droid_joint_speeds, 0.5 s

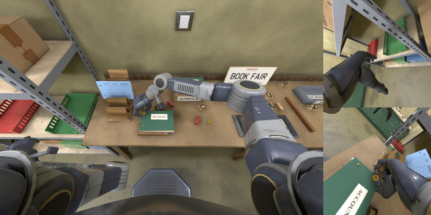R joints 10 73 -95 70 103 -52 -48, 449 104 59, 0 0 -100, -16 99 1, 1, tips 8 35 107, 28 59 108, 6 44 70, -9 40 63, -21 39 57. L joints -14 13 98 122 14 -80 -60, 227 544 85, -7 34 -94, -85 -51 -13, 96, tips 15 12 123, 21 -106 124, 4 -106 125, -13 -107 122, -28 -104 102. Torso joints 599. Base. Head 0 56. Camera 104 1 628, 56 0 -83, 0 -100 0

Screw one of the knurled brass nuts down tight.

[0.00, 0.00, 0.00, 0.00, 0.00, 0.00, 0.00, 1.00, 0.012, -0.002, -0.004, -0.008, 0.002, 0.001, 0.000, 0.000, 0.000, 0.000, 0.000, 0.000, 0.000, 0.000, 0.000, 0.01, 0.00, 0.00, 0.00, 0.00, 0.00, 0.00, 0.00, 0.000, 0.000, 0.000, 0.000, 0.000, 0.000, 0.000, 0.000, 0.000, 0.000, 0.000, 0.000, 0.000, 0.000, 0.000, 0.000, 0.000, 0.000, 0.000, 0.00, 0.00]
